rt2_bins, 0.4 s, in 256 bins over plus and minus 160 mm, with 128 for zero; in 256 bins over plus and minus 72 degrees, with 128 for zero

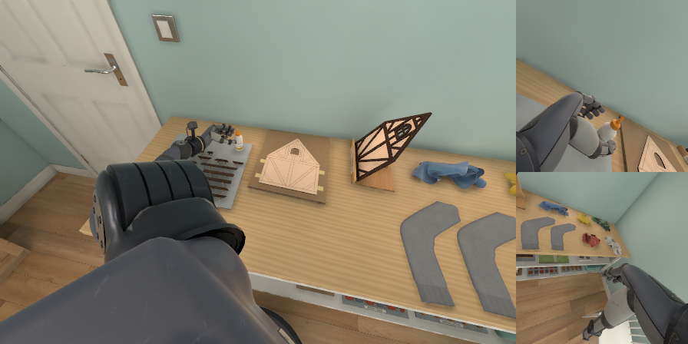R 324 -487 409, 0 0 -100, 100 0 0, 96, tips 15 -12 123, 21 106 124, 4 106 125, -13 107 122, -28 104 102. L 395 674 84, 86 -37 -34, -40 -92 -1, 57, tips 15 -11 124, 21 -82 126, 4 -83 125, -12 -84 122, -27 -86 109. Base. Head 55 50. Camera 94 63 652, 37 52 -77, 82 -58 0

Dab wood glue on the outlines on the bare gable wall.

0 128 128 128 128 128 128 0 128 128 128 128 128 128 128 128 128 128 128 128 128 128 128 142 122 114 128 128 128 103 128 128 128 128 128 128 128 128 128 128 128 128 128 128 128 128 128 128 128 128
